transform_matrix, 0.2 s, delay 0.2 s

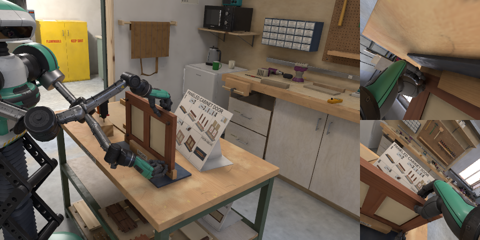R 631 104 281, 21 20 -96, 68 67 29, 16, tips 15 30 124, 23 61 125, 6 61 125, -10 42 56, -22 42 51. L 655 37 67, 71 71 0, -54 54 64, 6, tips 14 -35 124, 25 -56 126, 5 -56 125, -10 -43 56, -22 -42 51. Base. Camera 829 -1025 700, -10 93 -37, 99 13 6
right matrix: -0.701 0.683 0.205 0.631 0.713 0.673 0.198 0.104 -0.003 0.285 -0.959 0.281; gripper: 0.016; thumb: 0.015 0.030 0.124; index: 0.023 0.061 0.125; middle: 0.006 0.061 0.125; ring: -0.010 0.042 0.056; little: -0.022 0.042 0.051
left matrix: -0.459 -0.539 0.706 0.655 0.452 0.542 0.708 0.037 -0.765 0.644 -0.005 0.067; gripper: 0.006; thumb: 0.014 -0.035 0.124; index: 0.025 -0.056 0.126; middle: 0.005 -0.056 0.125; ring: -0.010 -0.043 0.056; little: -0.022 -0.042 0.051
base: 0.000 0.000 0.000

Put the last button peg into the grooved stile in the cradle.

right matrix: -0.701 0.683 0.206 0.631 0.713 0.672 0.198 0.104 -0.003 0.286 -0.958 0.281; gripper: 0.001; thumb: 0.017 0.050 0.118; index: 0.022 0.052 0.122; middle: 0.005 0.050 0.121; ring: -0.011 0.043 0.056; little: -0.021 0.041 0.051
left matrix: -0.459 -0.540 0.705 0.659 0.452 0.541 0.709 0.041 -0.765 0.644 -0.004 0.068; gripper: 0.000; thumb: 0.018 -0.050 0.119; index: 0.021 -0.044 0.121; middle: 0.005 -0.051 0.122; ring: -0.011 -0.042 0.056; little: -0.021 -0.042 0.051
